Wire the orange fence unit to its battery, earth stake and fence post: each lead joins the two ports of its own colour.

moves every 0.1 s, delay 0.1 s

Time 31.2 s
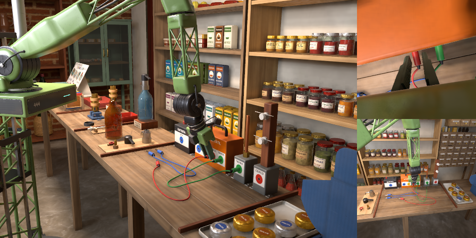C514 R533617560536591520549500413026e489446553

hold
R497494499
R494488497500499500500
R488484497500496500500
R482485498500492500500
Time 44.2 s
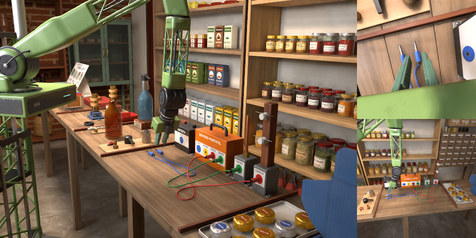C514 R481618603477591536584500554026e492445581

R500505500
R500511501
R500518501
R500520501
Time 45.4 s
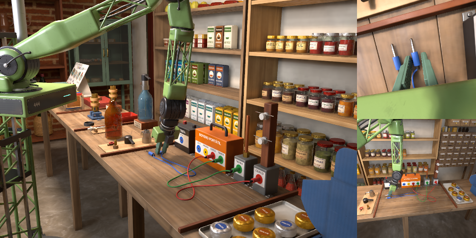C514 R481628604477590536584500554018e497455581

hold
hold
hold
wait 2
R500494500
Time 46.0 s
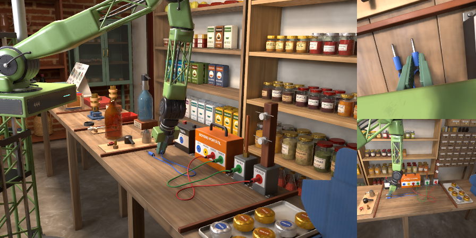C514 R481628604477591536584500554013e497455581

R500487500500501500500
R502482498500503500500
R504481496500506500500
R507485493500511500500
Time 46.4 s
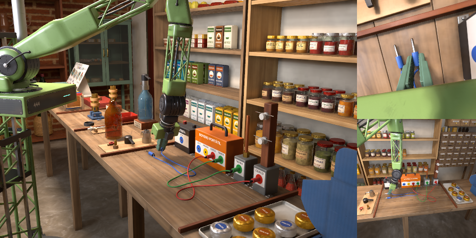C514 R481623604478591536585500553013e495450581

R510490492500515500500
R511495490500518500500
R512497490500519500500
R512497489500519500500
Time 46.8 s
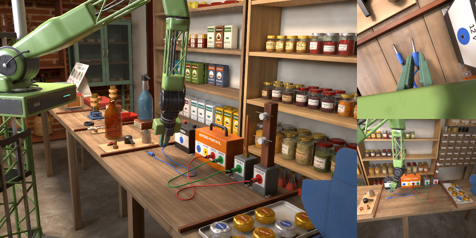C514 R485619600485591540594500534013e492446575

R513497489500518500500
R513497489500518499500
R512497489500519499500
R512498489500519500500
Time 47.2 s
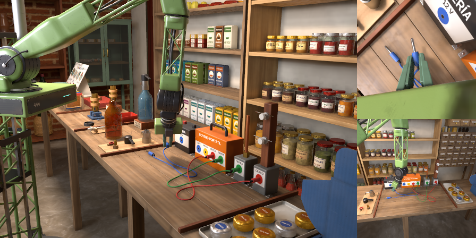C514 R490617595497591542600500507013e491444569

R512499489500519500500
R512499489500518500500
R512499489500518500500
R513499489500519500500
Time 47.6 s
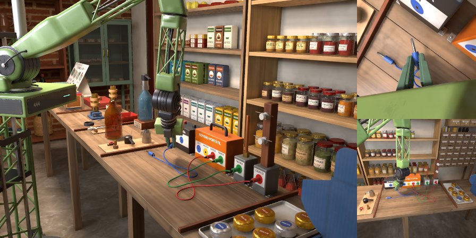C514 R495617591509591541598500479013e490444564

R513499488500519500500
R512499488500519500500
R512500488500519500500
R512501489499518499500
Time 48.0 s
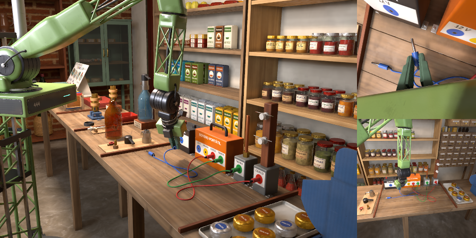C514 R501616586520591538588501453013e489443562

R512501489499518499500
R512501488500519500500
R512501488500519500500
R511501489500517500500
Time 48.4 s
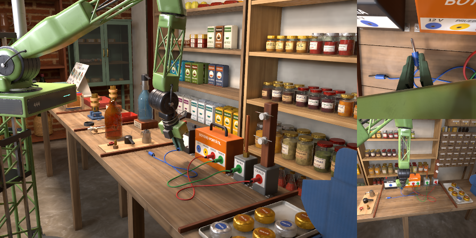C514 R506617581529591530572500430013e489444561

R510501490500516500500
R507501492500512500500
R505501495500508500500
R503500498499504500500
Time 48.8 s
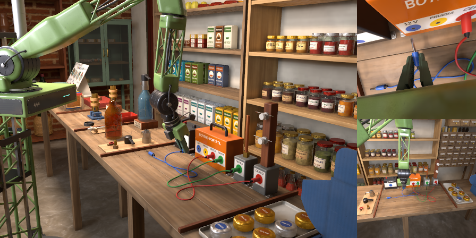C514 R510617576535591523554500416013e490444561

R502500499499502500500
hold
hold
R504500502501500499500
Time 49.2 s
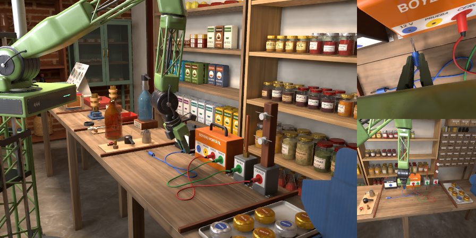C514 R511617576536591521550500414013e490444562

R508500505502500498500
R510500506
R510500507
R512499508500500499500
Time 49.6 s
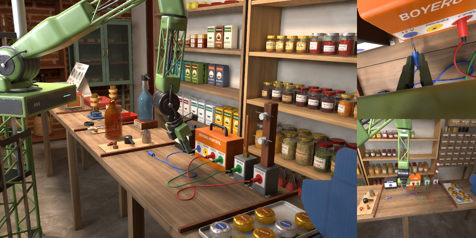C514 R514618577538590522550500414013e490445563

R513500508
R514500508
R515500508
R514500508
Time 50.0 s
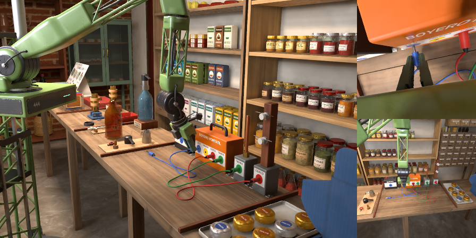C514 R518617580538590522550500414013e491445567

R515500508
hold
hold
hold
